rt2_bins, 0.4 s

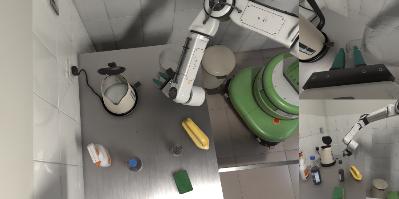R 705 -333 81, 18 -75 -64, -95 -30 8, 28. Camera 941 -1 1249, -12 -23 -97, -85 53 -1

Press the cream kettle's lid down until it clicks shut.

0 122 162 177 133 129 139 255
